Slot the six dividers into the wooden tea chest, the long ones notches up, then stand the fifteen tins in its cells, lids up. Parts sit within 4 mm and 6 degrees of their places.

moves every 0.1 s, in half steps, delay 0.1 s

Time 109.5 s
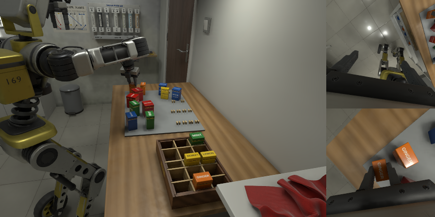C528 R455609536510594533596500471031e474535454 L358526531500600500583500444110e291487508

R500420500
R504394494
R514392474500504500500e509444463
R526412446500508500500e519448442
R542450414500514500500
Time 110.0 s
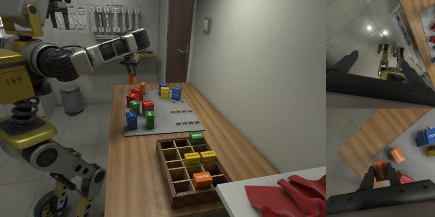C528 R457585532511594533595500469031e477522445 L358526531500600500583500444110e292487508

R554482393498518501500
R558500383498520501500
R557502381498520501500
R559502380498520501500
R559502380500520500500e512522375
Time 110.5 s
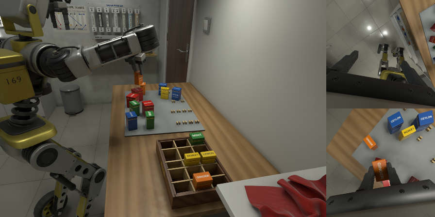C528 R471580503516594531588500453031e487523415 L358526531500600500583500444110e291487508

R559502380499520498500
R559502380497520499500
R559502380498520501500
R559502380498520501500
R559502380498520501500
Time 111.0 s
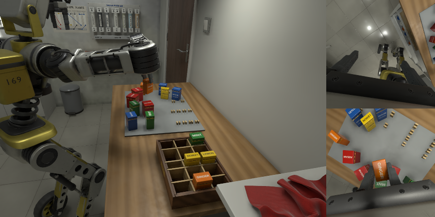C528 R487580471521594527578501438031e484536381 L358526531500600500583500444110e292487508

R559502380499520498500
R558502378499520498500
R560502377497520499500e441574426
R560502379498520501500e442566443
R560500379498520501500e443560454
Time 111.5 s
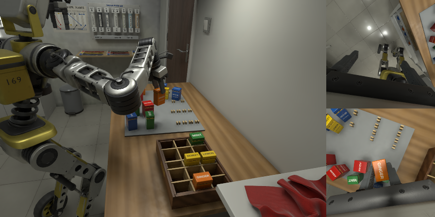C528 R503581438526594523566501425031e469556359 L358526531500600500583500444110e292488508

R560500377497520499500e448548465
R558502378497520499500
R558502378498520501500e457512469
R560500377500520500500e464504475
R560500377499522498500e475504483
